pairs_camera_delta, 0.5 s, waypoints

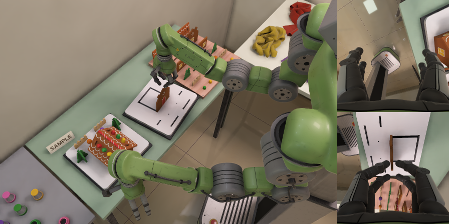R -16 -133 1243, -1 56 83, -86 -43 28, 11, tips 18 -13 146, 18 14 146, -18 14 146, -18 -14 146. L -114 283 974, 0 56 83, -43 -75 51, 126, tips 18 74 147, 18 -74 147, -18 -74 147, -18 74 147. Base. Camera 1100, 0 -56 -83

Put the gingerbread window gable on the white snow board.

R: position x=+59 y=-157 z=+88 rotation rx=-0.1 ry=+2.3 rz=+3.3 grip=+1 thumb thumb_x=+0 thumb_y=+0 thumb_z=+0 index index_x=+0 index_y=+0 index_z=+0 middle middle_x=+0 middle_y=+0 middle_z=+0 ring ring_x=+0 ring_y=+0 ring_z=+0 | L: position x=+0 y=-1 z=+0 rotation rx=-0.1 ry=+0.0 rz=+0.0 | base forward=+0 left=+0 turn_left=+0.0
